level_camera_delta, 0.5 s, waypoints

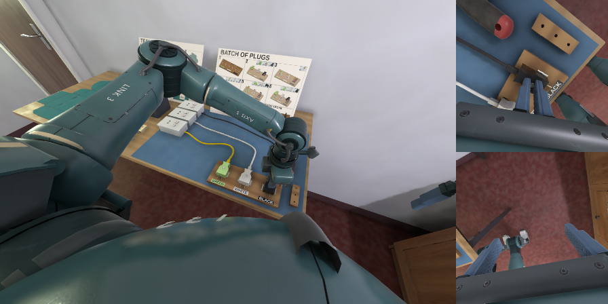R 500 350 113, 0 100 0, 86 0 -52, 110. L 141 435 252, 1 100 0, -7 0 -100, 8. Base. Head 23 49. Camera 482, 0 75 66, 100 0 0

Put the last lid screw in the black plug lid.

R500500500500499500500 L500501500500500500515 B500500500 E500500
